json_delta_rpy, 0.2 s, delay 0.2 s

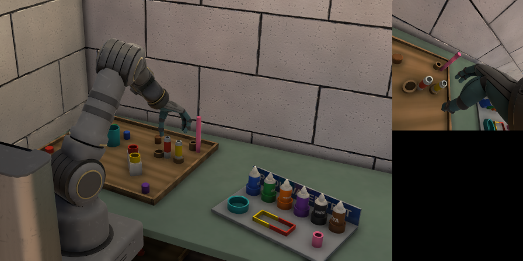R 559 13 986, 0 0 -100, 77 -64 0, 61, tips 12 2 105, 20 76 105, 6 76 105. Base. Camera -744 -634 1692, 82 36 -44, 41 -91 2

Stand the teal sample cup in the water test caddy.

{"arm": {"position": {"x": 7.9, "y": 46.5, "z": 0.6}, "rotation": {"roll": -0.1, "pitch": 0.1, "yaw": 1.0}}}
